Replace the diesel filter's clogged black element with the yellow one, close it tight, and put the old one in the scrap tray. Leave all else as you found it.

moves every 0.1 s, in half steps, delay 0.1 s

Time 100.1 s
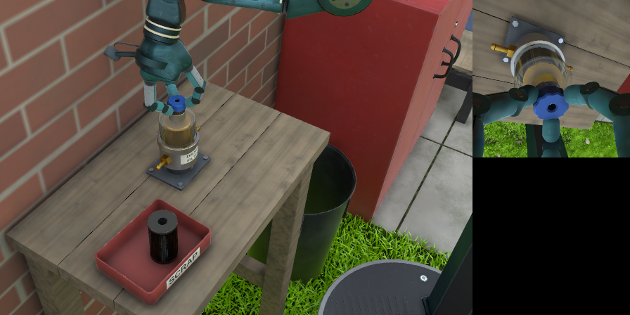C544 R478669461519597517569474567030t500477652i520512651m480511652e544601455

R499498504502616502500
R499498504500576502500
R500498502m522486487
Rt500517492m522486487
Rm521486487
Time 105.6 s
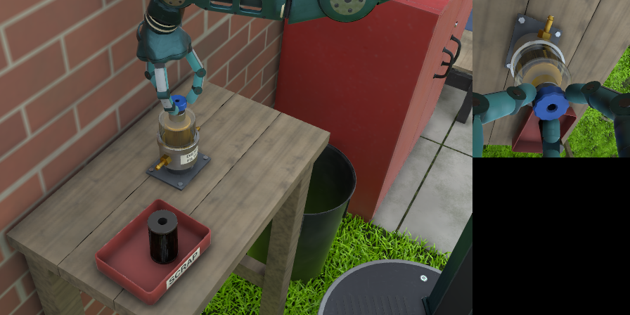C544 R478669461518597481567474431035t500474652i521512652m478513653e545603453

R504498501502626500500t500528485i470483478m534480476
R504498501500624498500t500524488i473485482m531482479
R504498499500624498500t500521489i475486484m528483481
R504496499500626500500t500516493i482489489m522487487
R502496500500626500500i482490490
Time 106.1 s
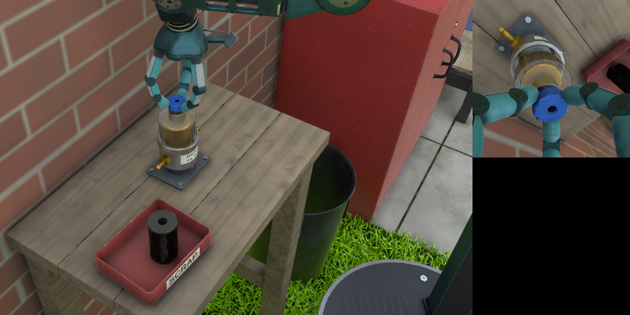C544 R478669461491597476467474409030t500477651i519511651m480512652e543600453

R502498498498624500500t500518492i479488488m524485485
R502498498498626500500t500520491i476486485m527484483
R502498498498626500500
R500498498498624500500i477487486m526484483
R500498498498624500500
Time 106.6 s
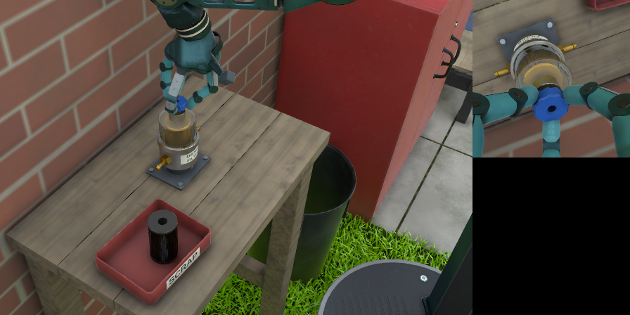C544 R478669461474597498404474490030t500477651i519511651m480512652e541596453

R500496498498626500500
R498498500498626502500
R498498500498626502500
R498496500498626502500t500519491m525485484
R498498500498628502500
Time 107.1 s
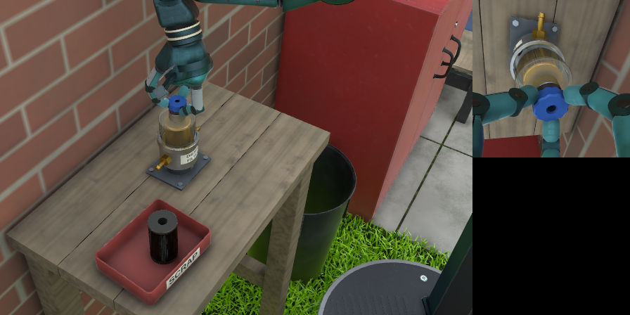C544 R478669461487597523449474582030t500477651i519511651m480512652e541596454

R498498502500628502500
R498498502500626502500
R498498502500626502500
R499498504501626504500t500520491m525484484
R499498504501626504500m525484484
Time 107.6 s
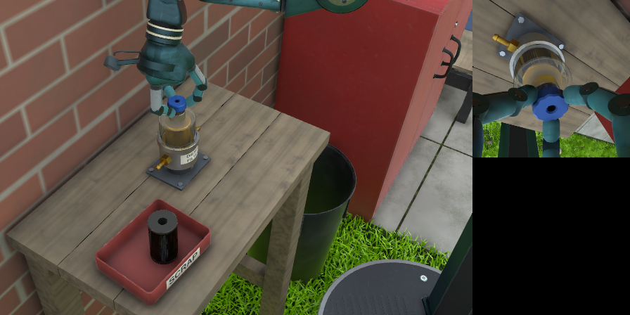C544 R478669461515596522552474581030t500476651i519511651m480512652e543600455

R501498504502626502500m526484483
R501498504502618502500m526484483
R500498502502576502500m525484484
R500498500500530502500m525484484
R500498500m525484484
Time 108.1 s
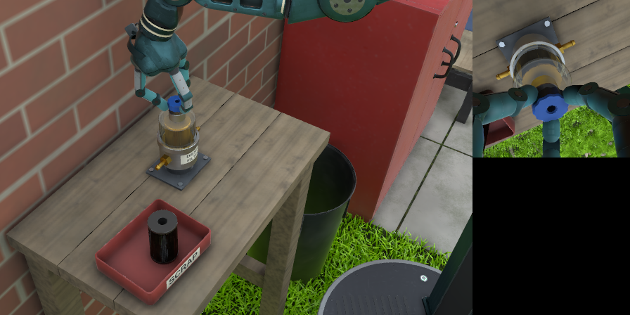C544 R478669461526597502596474510030t500476651i519511651m480512652e545603454

Rm525484484
Rt500513495i485491493m517489491
Rt500504499i495497498m506496498
R500498500502498500500t500499500i501500500m499500500
R500498500500494500500t500499500
R500498500500486500500t500499499i501501499m499501499
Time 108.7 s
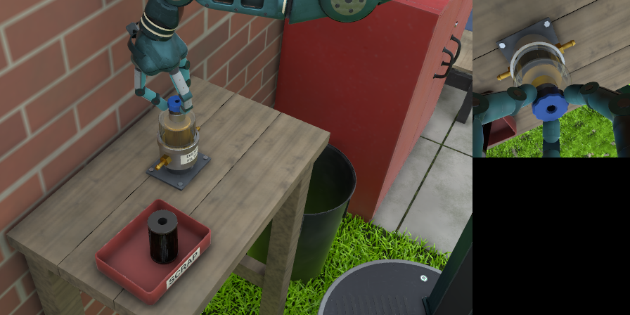C544 R478669461525597503596475511034t500474652i521512652m478513653e546603454

R502500498500450498500t500498499i501501499m499501499
R501500496500412500500t500497500i503501500m498501500
R503500496500390500500m498501500
R502498498500386500500i502501500m497501500
R502498498500386500500i502501500
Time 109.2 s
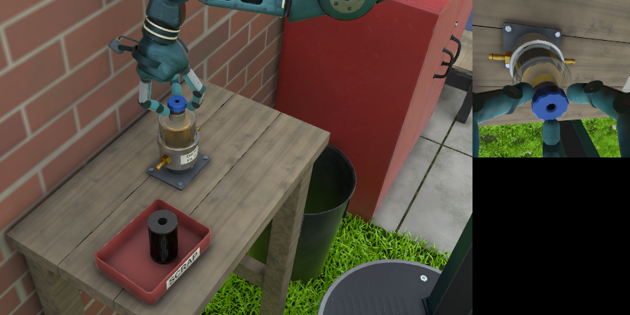C544 R478669461517596520563474573040t500471652i523514651m475514652e545602454

R502500500500388500500t500499501i503501501
R504502499500386500500
R504500501498386500500
R504498501498386500500t500499500
R502498502500386500500m499500501
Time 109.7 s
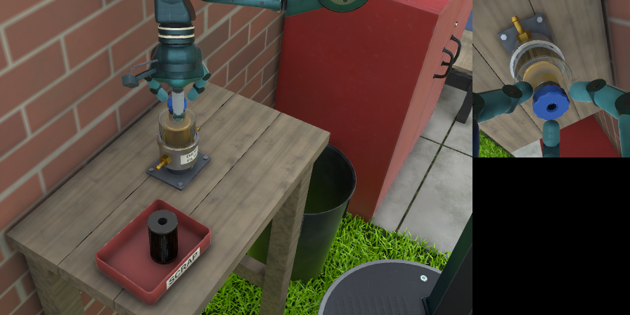C544 R478669461494597525481474595043t500470653i526515652m474515652e543600455

R502500502500386500500
R502500502500386498500
R502498502500386500500
R502498502500386500500
R502500502502388500500
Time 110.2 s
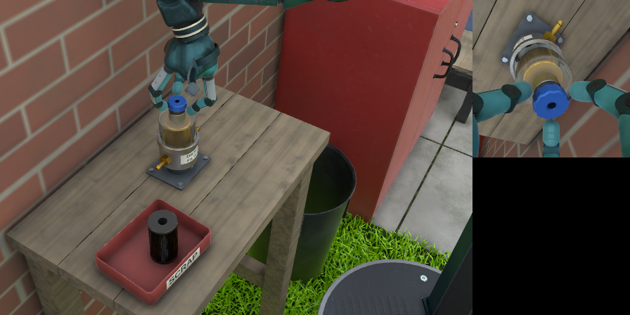C544 R478669461475597508409474533045t500469652i526515652m473515653e541595455

R500500502502386500500
R498500502500386500500
R498500502500386500500
R498500502500386500500
R498500500502394500500
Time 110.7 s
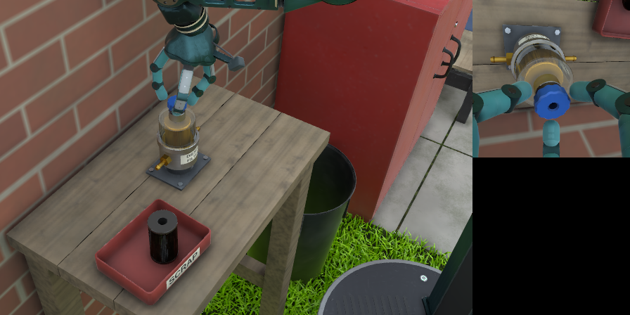C544 R478669461480596483425474440045t500469652i526515652m473515653e541596454

R498500500502432500500
R500500500
R500500500500496500500
hold
R500500498
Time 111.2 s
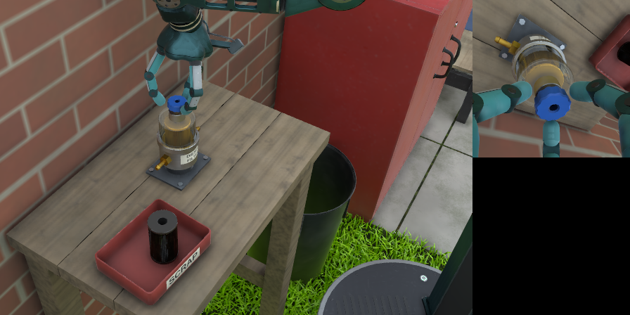C544 R478669462488597477455474414045t500469652i526515652m473515653e542598453

hold
hold
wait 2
Rt500506500i496497500m506497500
R500500500500502500500t500511500i491495500m510494500
R500500500500506500500t500509497i489494496m512493495
